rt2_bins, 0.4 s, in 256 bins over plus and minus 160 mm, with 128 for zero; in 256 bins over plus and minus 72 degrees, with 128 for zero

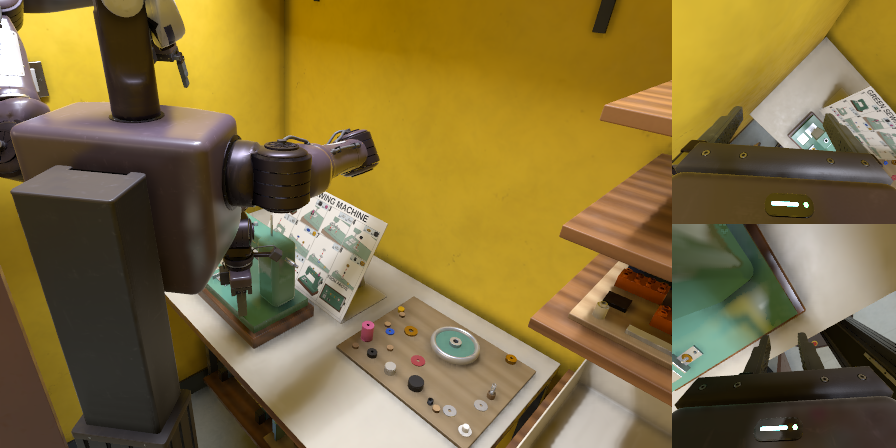R 228 -91 113, 1 -1 -100, -93 -36 -1, 37. L 601 216 554, 38 -1 -92, -1 -100 1, 110. Base. Camera -601 -372 822, 87 7 -48, 11 -99 6

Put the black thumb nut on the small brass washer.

0 109 62 104 129 128 103 170 128 128 128 128 128 128 0 128 128 128
